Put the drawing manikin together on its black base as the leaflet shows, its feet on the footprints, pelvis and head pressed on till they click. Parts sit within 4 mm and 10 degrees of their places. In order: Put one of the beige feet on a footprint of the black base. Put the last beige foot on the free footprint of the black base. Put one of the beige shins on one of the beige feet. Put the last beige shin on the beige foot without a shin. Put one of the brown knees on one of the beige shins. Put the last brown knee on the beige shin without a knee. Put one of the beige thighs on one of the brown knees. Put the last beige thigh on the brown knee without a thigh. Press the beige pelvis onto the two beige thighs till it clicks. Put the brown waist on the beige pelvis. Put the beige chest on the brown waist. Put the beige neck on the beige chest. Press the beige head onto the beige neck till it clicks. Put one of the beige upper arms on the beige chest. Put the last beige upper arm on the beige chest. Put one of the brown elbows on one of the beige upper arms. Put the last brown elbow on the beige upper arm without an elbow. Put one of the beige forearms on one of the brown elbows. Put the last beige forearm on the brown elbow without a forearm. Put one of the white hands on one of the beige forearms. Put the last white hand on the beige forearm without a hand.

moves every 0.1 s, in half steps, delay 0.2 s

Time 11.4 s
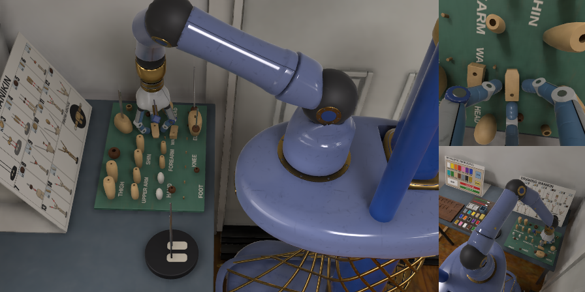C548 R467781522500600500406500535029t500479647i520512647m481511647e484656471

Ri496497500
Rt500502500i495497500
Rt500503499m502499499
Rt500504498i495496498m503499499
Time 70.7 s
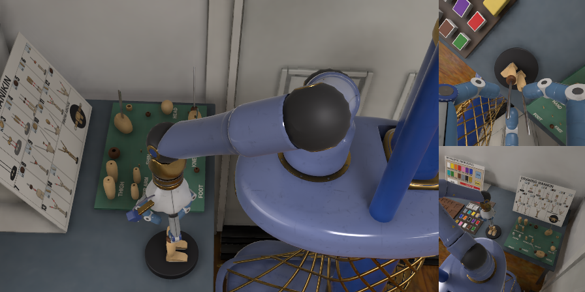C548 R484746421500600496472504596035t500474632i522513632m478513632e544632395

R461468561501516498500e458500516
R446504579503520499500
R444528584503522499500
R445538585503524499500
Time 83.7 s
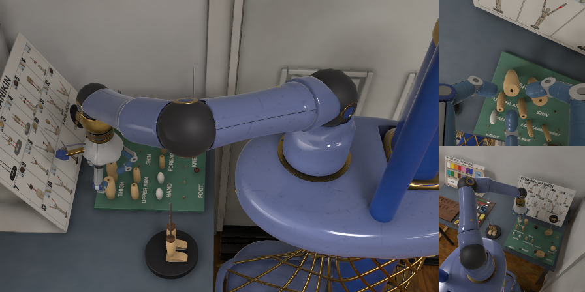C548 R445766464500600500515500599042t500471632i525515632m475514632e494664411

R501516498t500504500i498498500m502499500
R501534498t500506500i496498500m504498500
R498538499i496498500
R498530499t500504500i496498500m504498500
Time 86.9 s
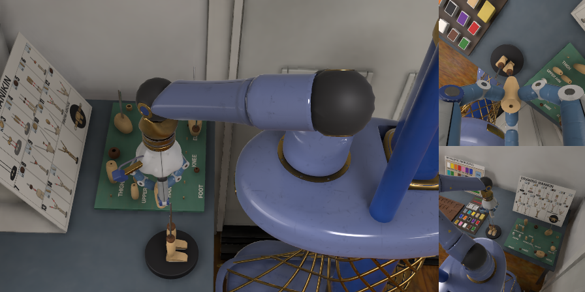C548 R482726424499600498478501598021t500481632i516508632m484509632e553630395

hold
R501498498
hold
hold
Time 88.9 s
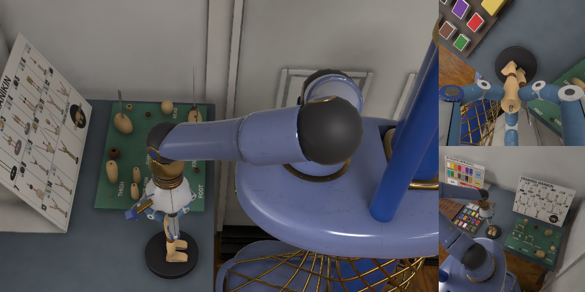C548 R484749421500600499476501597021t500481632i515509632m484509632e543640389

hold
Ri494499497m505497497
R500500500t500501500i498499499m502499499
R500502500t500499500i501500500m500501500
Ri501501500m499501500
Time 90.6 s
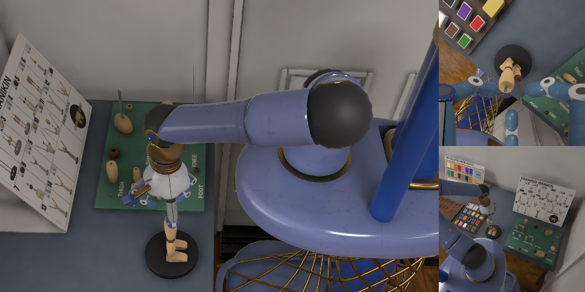C548 R481737425499600499473501596042t500471632i525514632m475514632e542634394

R442540583502478501500
R443542582502480501500
R443542582502480501500e406534542
R442540583501480503500e414538544
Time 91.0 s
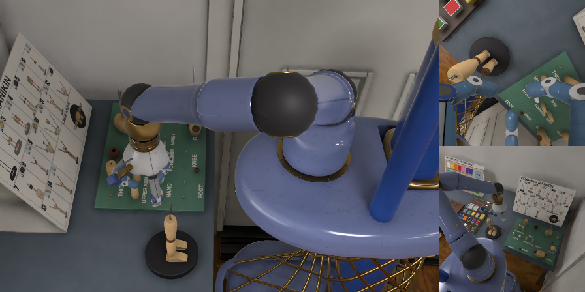C548 R469744442500600499458501591042t500471632i525515632m475514632e520639401

R442542583501480503500e417542552
R445542582501480503500e421544556
R444542580501478503500e429544560
R448542575501478503500e437544559
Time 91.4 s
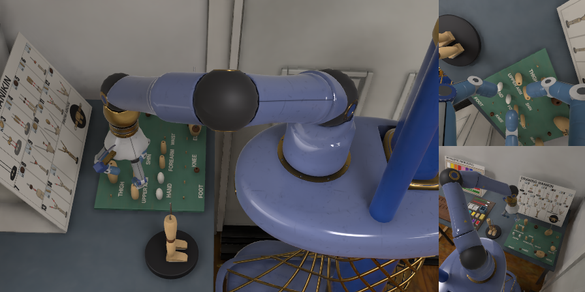C548 R457753459501600499445501584042t500471632i525515632m475514632e502648411

R455544565501482503500e447546553
R468540545501490503500
R481532527
R491518511
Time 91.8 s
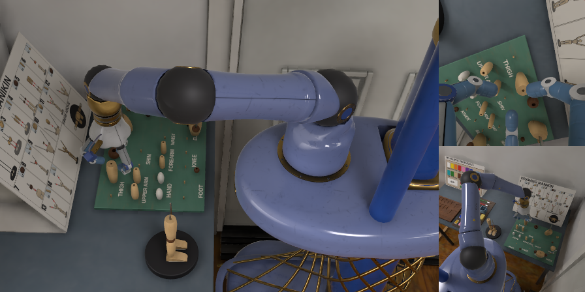C548 R446763474500600499434501575042t500471632i525515632m475514632e490657422

R497506503
hold
R500498500500498500500
hold
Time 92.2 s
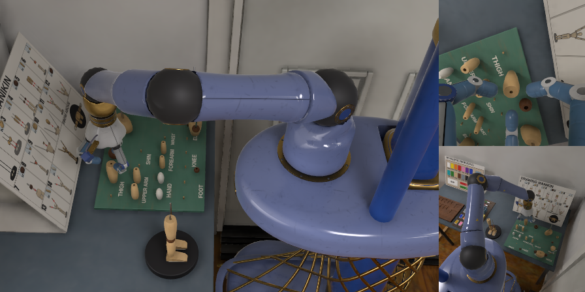C548 R444766476500600500434500575042t500471632i525515632m475514632e489659424

R500500500500500500500
R500502500t500503500i498499500m502499500
R502518501t500506500i496497500m504498500
R501534503501502498500
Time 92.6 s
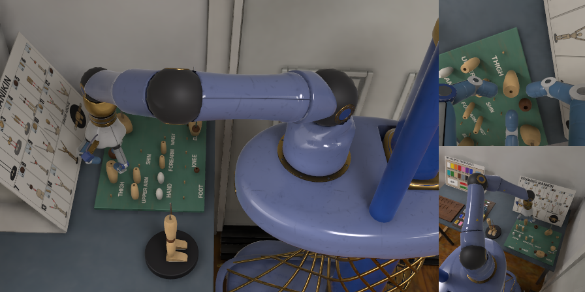C548 R444766476500600500433500574042t500471632i525515632m475514632e489659424

R501536503i496497500m504498500
R500530500t500502500i496498500m504498500
R501516498t500502500i496498500m504497500
R500506500t500503500i496498500m504497500
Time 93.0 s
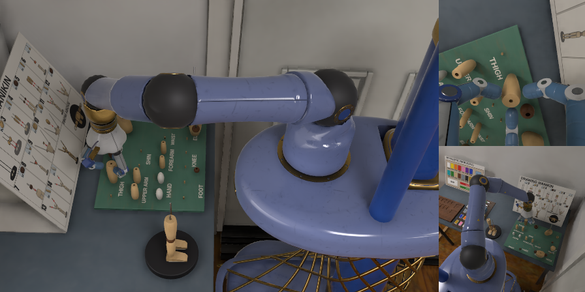C548 R445773476501600500434501575031t500477632i520511632m480512632e487663425

Rt500503500i496498500m504497500
Rt500503500i496498500m504498500
Rt500499500i498499500m501500500
Rt500501498i496498497m504498497
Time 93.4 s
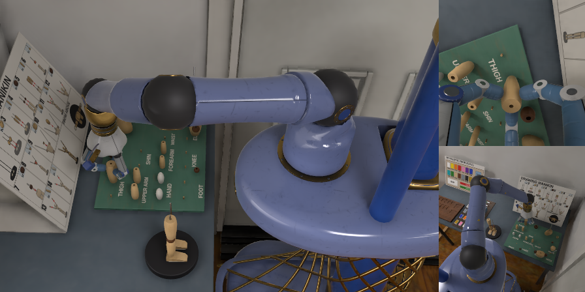C548 R445774476500600500434500575023t500480633i516509633m483509633e487663425

Rt500505496i492496494m508496494
Rt500508495i490494492m511494492
Rt500507497i490495494
Rm510495494
R500498500
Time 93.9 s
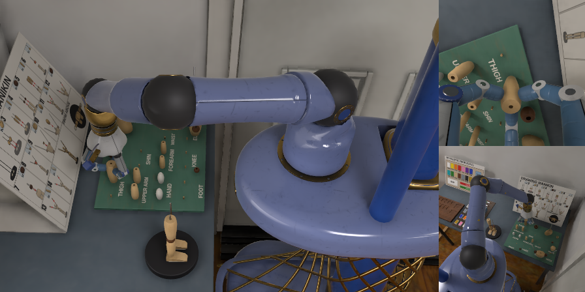C548 R445774476500600500434500575021t500480631i516509632m484509632e487663425

R500484500
R503466497m510494494
R517450482499498502500e524464476
R529442465500494500500
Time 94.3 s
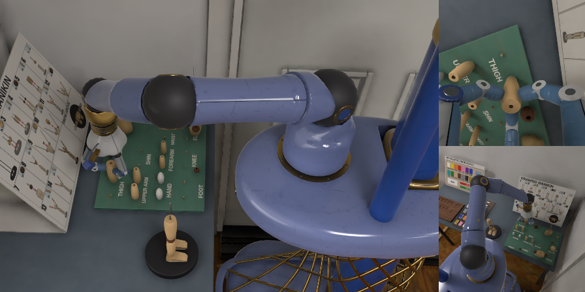C548 R445772476500600500434500575021t500480632i516509632m484509632e488661425

R541438449500490500500
R548438438500486500500
R552438434501484498500
R553440432501484498500e575442453
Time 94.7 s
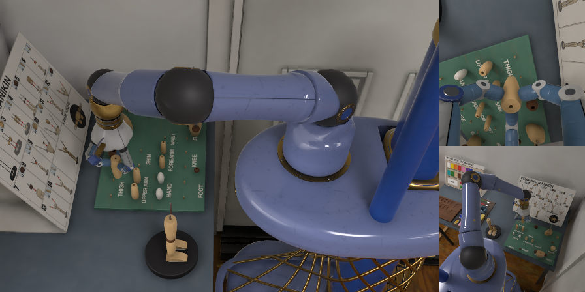C548 R451759468499600500430499571021t500480632i516509632m485509632e498649416

R553440432499486497500e579446457
R555440433499486497500e585446464
R555440433501486498500e590448471
R554440435501486498500e595450475
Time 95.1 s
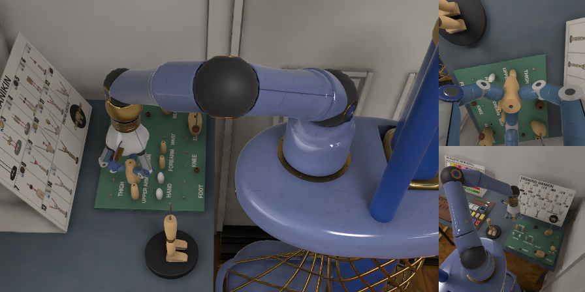C548 R463747455499600500423499563021t500480632i516509632m485509632e515636408

R553440432499486497500e597454481
R552440434499486497500e598460488
R551442437501486498500e598466492
R546446442501488498500e591472498
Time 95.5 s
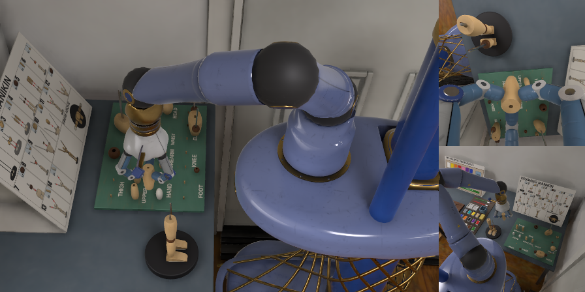C548 R474734441499600500416499555021t500480632i516509632m485509632e536626404

R537458453499490497500e571482499
R526472468499494497500e547490499
R512486484501496498500
hold
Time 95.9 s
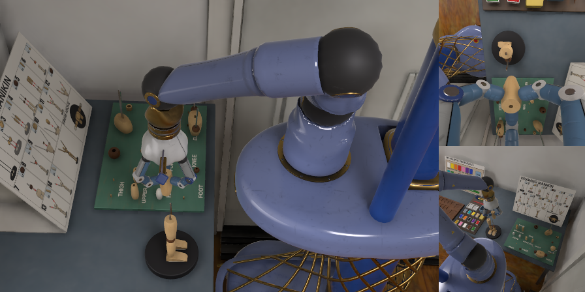C548 R483724430499600500412499548021t500480632i516509632m485509632e552622404

Rm509493494
hold
hold
R500516500498500499500
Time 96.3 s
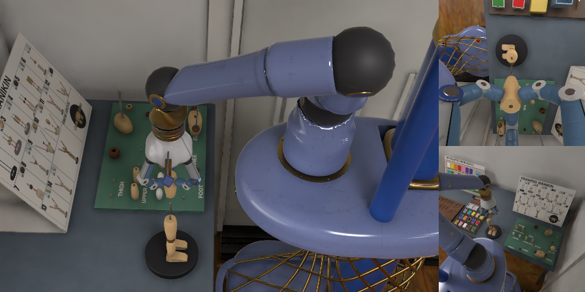C548 R484723429499600501412499547021t500480632i516509632m484509632e552622404

R498534499
R497534501498500499500
R500524500
R500520500
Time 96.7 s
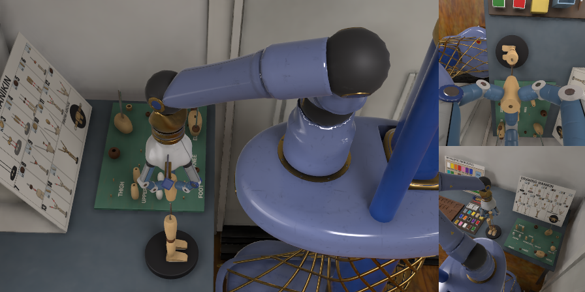C548 R484727429500600500412500547021t500480632i515509632m484508632e549623404

R500524500
R500540500
R500556500e467524485
R500564500e462530482
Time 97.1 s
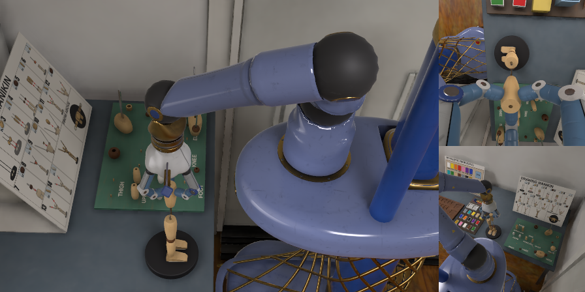C548 R484733429500600499412501547021t500480632i515509632m484508632e545624402

R500564500e459528483
R499550502e467522489
R499534502
R502516501
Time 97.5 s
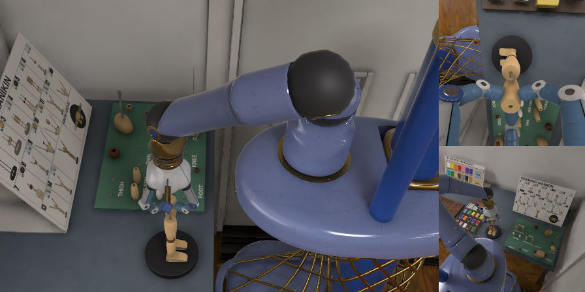C548 R484746429501600500412501547021t500480632i515509632m484508632e537630399

hold
hold
hold
R500500500t500503498i495497497m505497497
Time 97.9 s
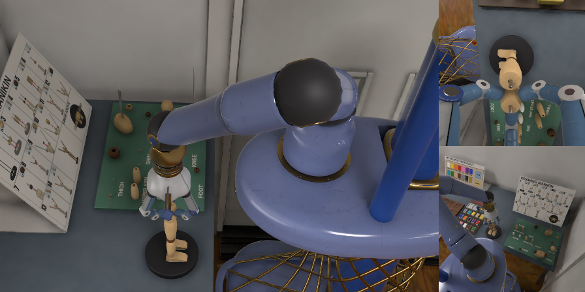C548 R484749429500600499412501547021t500480632i515509632m484508632e536631399

R498502499t500500499i499500500m501500500
Rt500499500i501500500m499500500
R500500500t500498500i502501500m498501500
Rt500498500i502501500
Rt500497500i502502500m498501500
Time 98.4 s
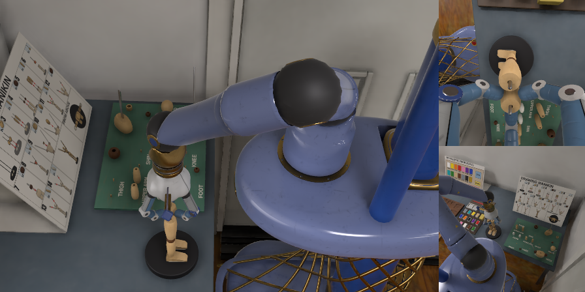C548 R484749429500600499412501547024t500479632i516509632m483509633e536631399

Rt500497500i503502500m497502500
R500496500t500499500
R502478501t500497500i505503500m495504500
R499458506t500497501
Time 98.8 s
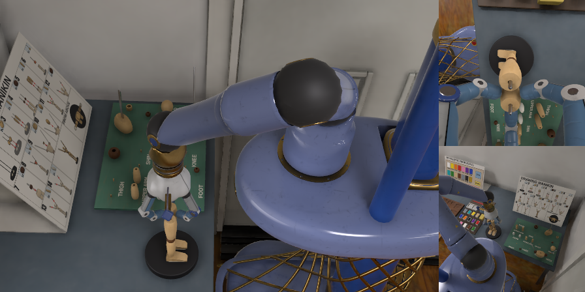C548 R484749429500600499412501547030t500476632i519511632m480510632e536631399

R491450529
R479456556501498498500
R469474582501494498500e455494530
R463492595500492500500e433504535
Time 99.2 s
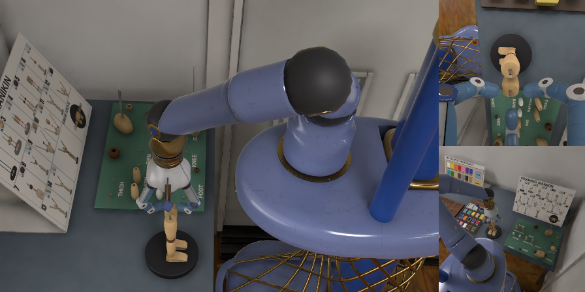C548 R483741432500600499412500547038t500473633i523513632m476514633e537626403

R461504603502492501500e422510541
R461506603502494501500e420512545
R461506603502494501500e423516548
R461506603502494501500e427520554
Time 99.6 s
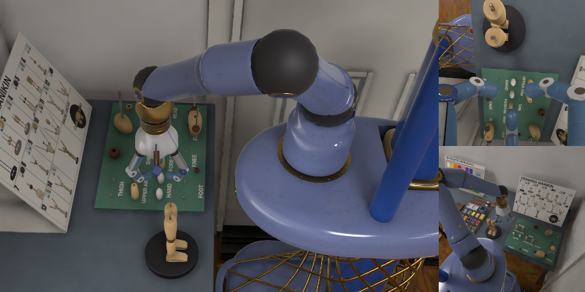C548 R475740453501600499409501542039t500473633i523513632m476514633e521628412

R461506603502494501500e431522559
R461506603502494501500e435526560
R462506601502492501500e438528562
R462506601502492501500e443530566
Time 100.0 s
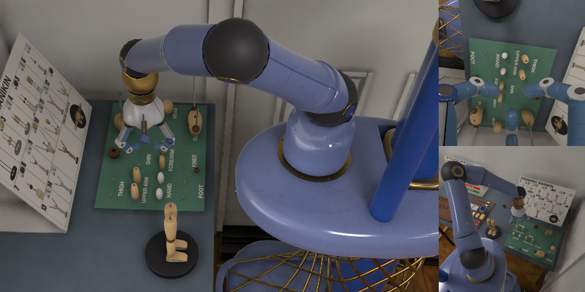C548 R466741474501600499407501538039t500473633i523513632m476514633e506633424

R463504604502494501500e446532570
R460506605501494503500e450534574
R460506605501494503500e456538577
R462506601502494501500e462540577
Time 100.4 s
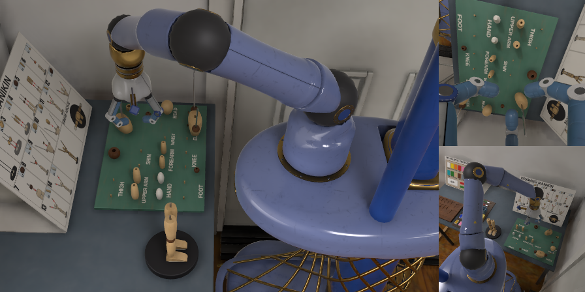C548 R458742496501600500406501533039t500473633i523513632m476514633e494640438

R464508593502492501500e468540575
R467514586501492503500e474540572
R475520563
R484522539
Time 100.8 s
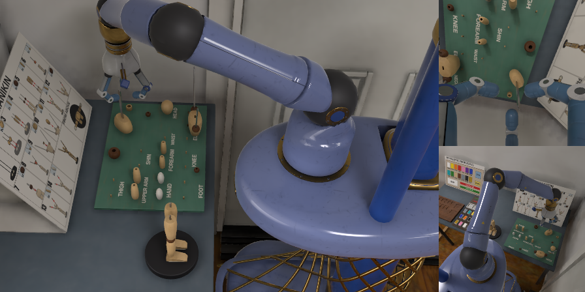C548 R450744516501600500404502528039t500473633i523513632m476514633e486649455

R492514516
R497506505
hold
hold
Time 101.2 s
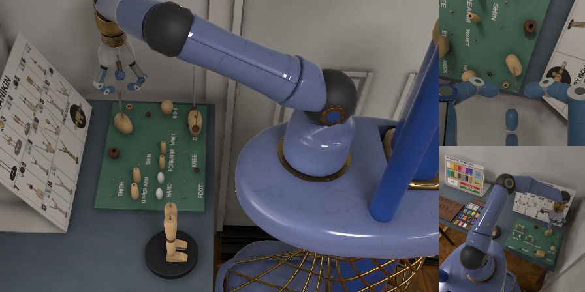C548 R447748524500600500404501527039t500473633i523513632m476514633e485652460

hold
R497518501t500507500i496498500m504498500
R497540501
R497560501i496498500m504498500
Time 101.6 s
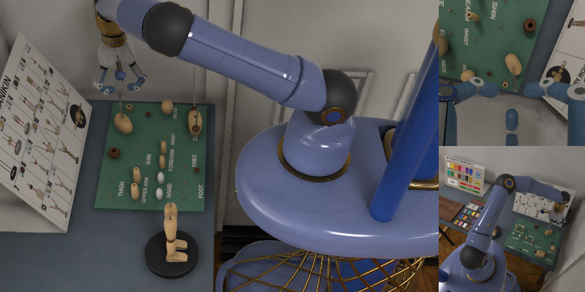C548 R446749524500600500404500527037t500474633i523513632m477514633e484653460

R500568500t500503500i496498500m504497500
R500570500t500502500i496498500m504497500e484544506
R500568500t500503500i496498500m504497500
R500554500t500503500i496497500m505498500
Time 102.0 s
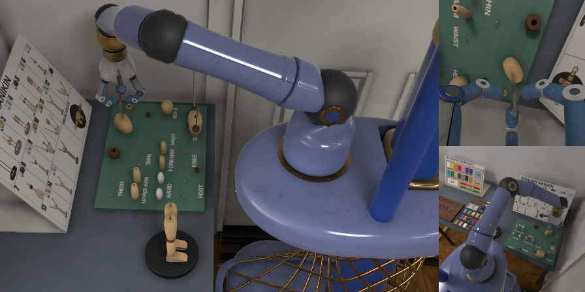C548 R446763524500600500404500527025t500480633i518510633m482510633e481661462

R502536501t500504500i496497500m505498500
R500518500t500504500i496497500m505498500
Rt500504500i496498500m504497500
R500500500t500504500i496498500m504497500
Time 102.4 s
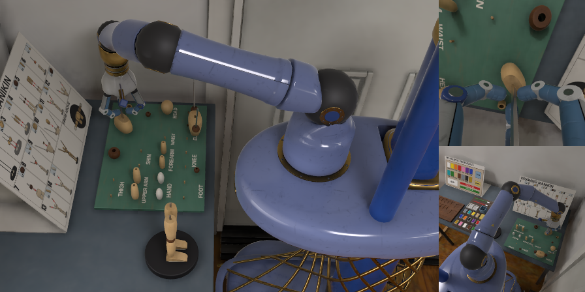C548 R446772524500600500404500527015t500484633i513507633m487508633e480666463

Rt500505500i495498500m504497500
Rt500505500i496498500m505497500
Rt500505500i495497500m505497500
Rt500501499i499499499m501500499
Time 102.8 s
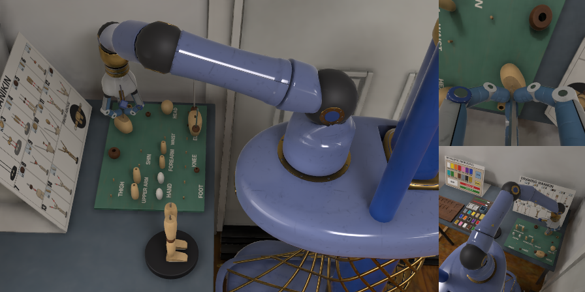C548 R446772524500600500404500527005t500490633i509505633m491505633e480666463

Rt500505496i493496494m506497494
Rt500510492i486492488m513493488
Rt500513490i483490484m517491485
R501496498t500511492i485491488m514492488
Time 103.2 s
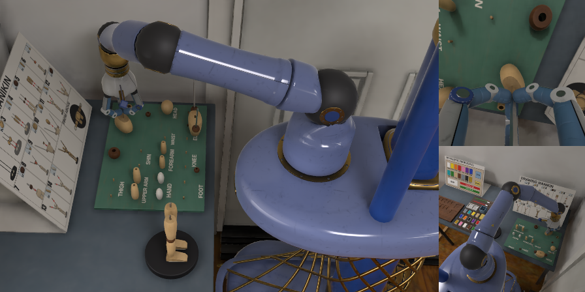C548 R446772524500600500404500527002t500491633i508505632m493504632e480666463

R501484494500502500500t500509493i488493490m511493491
R505472485500504500500
R517464459500508500500i487492489m512493490
R526460435500514500500t500510492i486492488m513493489
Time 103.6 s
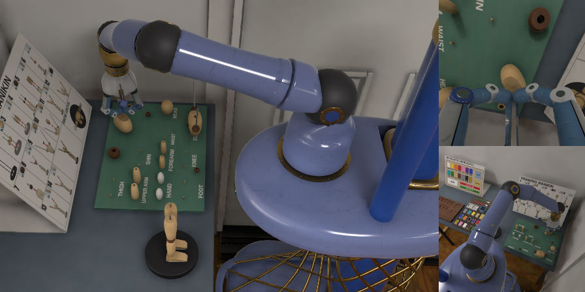C548 R447769523500600500404500528002t500491633i508505632m493504632e480663462

R530456417500516500500t500511491i485491486m514492487e522446424
R533456409500518500500t500512490i483490485m516491486e528446420
R534456408498518499500e536446417
R536454407498518499500e541448420
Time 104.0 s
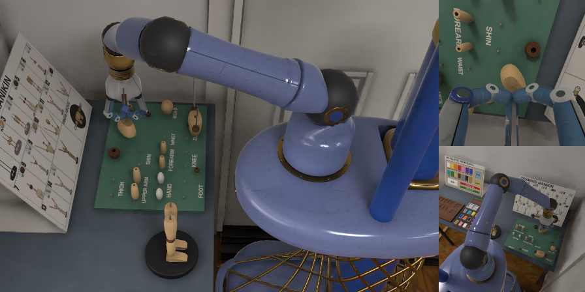C548 R453760507499600501408499539002t500491633i508505632m493504632e485652447

R535454406499518497500
R534456408499520497500
R534456408498520499500
R534454408498518499500e568458430
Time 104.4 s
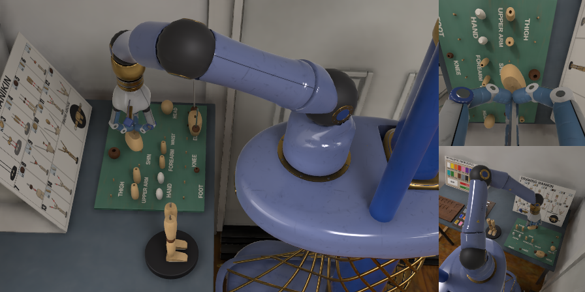C548 R460751487499600500414499551002t500491633i508505632m493504632e496640431

R536454408499518497500e572464430
R535456406499518497500e578466435
R535456406498518499500e582468441
R534456408498518499500
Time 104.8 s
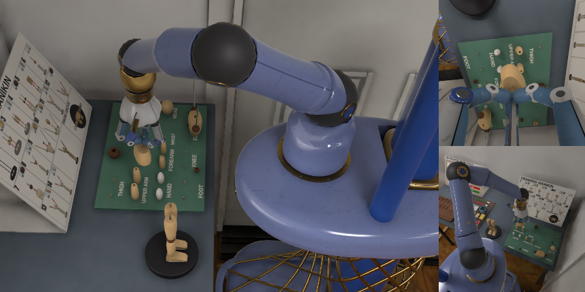C548 R468741468499600500421499562002t500491633i508505632m493504632e512632417

R534454408498518499500
R534456408499518497500
R534456408501520498500e594492453
R534456408500520500500e594498458
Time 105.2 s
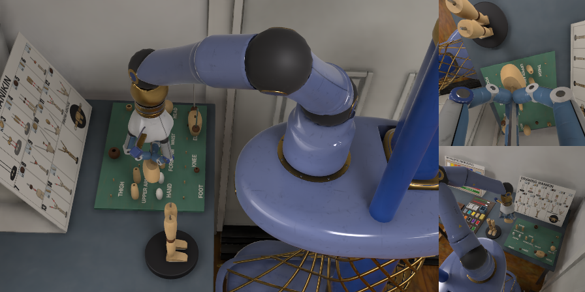C548 R475732449499600500430499571002t500491633i508505632m493504632e531626407

R532456411498518499500e589502464
R530460419498516499500
R523468436498512499500
R516478457498508499500
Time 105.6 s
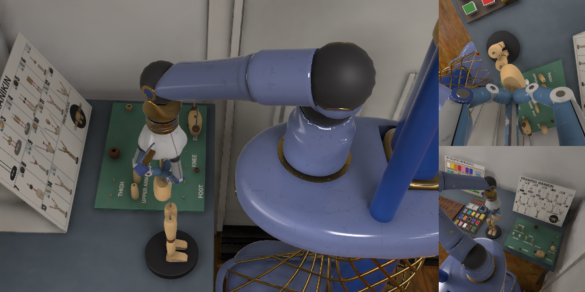C548 R482723430498600500440499580002t500491633i508505632m493504632e551626399

R506490478
R502496492
hold
hold
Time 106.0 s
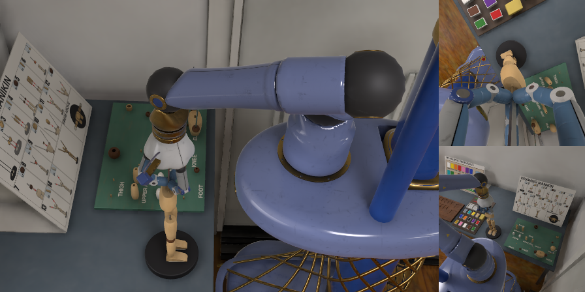C548 R484720424499600499443500582002t500491633i508505632m493504632e556626398

hold
R501512503500504496500
R501524503497508492500
R500530504498508495500
R501528503
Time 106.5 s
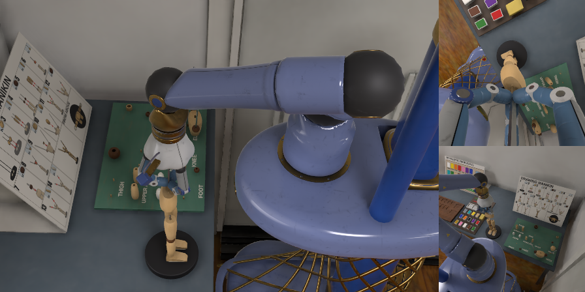C548 R485722425501600499445501583002t500491633i508505632m493504632e553627398

R502518501
hold
hold
hold
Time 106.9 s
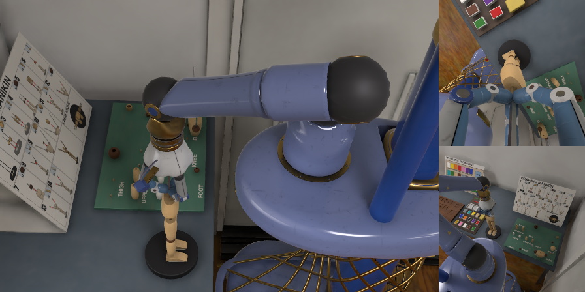C548 R485727425502600498447503585002t500491633i508505632m493504632e551628397

hold
R500504500
R500508500
R500510500
R500510500
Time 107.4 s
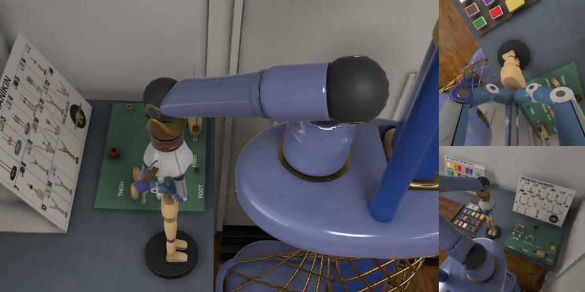C548 R485727425502600498447503585002t500491633i508505632m493504632e550628397

R500510500
R500510500
R500510500
R500510500
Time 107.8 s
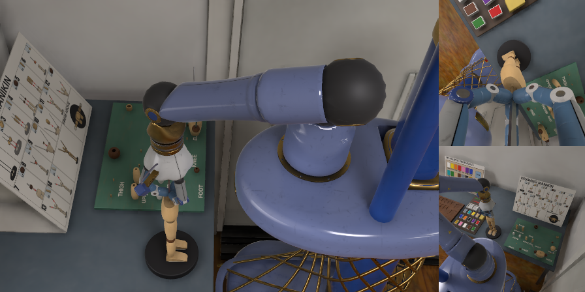C548 R485730425502600498447503585002t500491633i508505632m493504632e549629397

R500510500e496506494
R500510500499498502500e496508494
R500500500500500500500
hold
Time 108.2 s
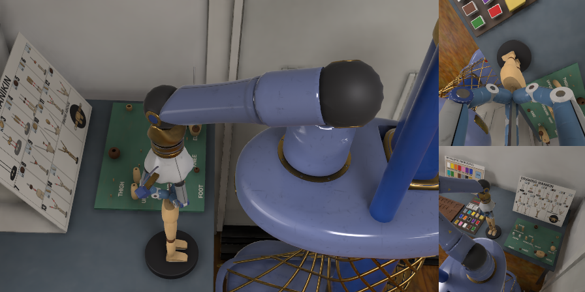C548 R485731425502600498447503585002t500491632i508505632m493504632e549630396

hold
hold
hold
hold
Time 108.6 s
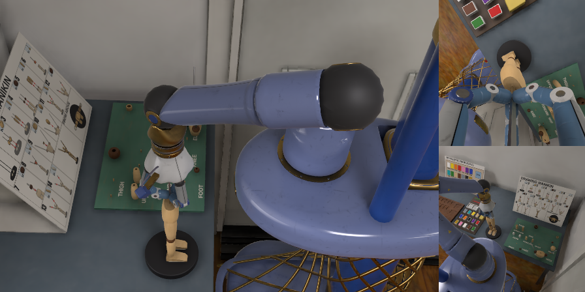C548 R485731425502600498447503585002t500491632i508505632m493504632e549630396

R499498502500498500500
R499496502
hold
R500496500
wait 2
R500498500t500507495i490495493m508495494
Rt500500499i499500500m501500500
R500500500t500499500i501500500m499500500
Rt500498500i502501500m498501500
Rt500498500
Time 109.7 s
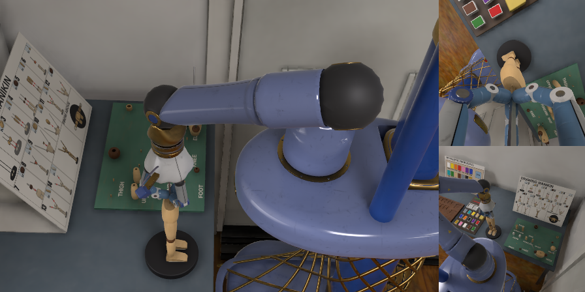C548 R485731425502600498446503584004t500490633i509505633m492504633e549630396

Rt500497500i502501500m498502500
Rt500495500i504502500m496503500
Rt500497500i503502500
hold
hold
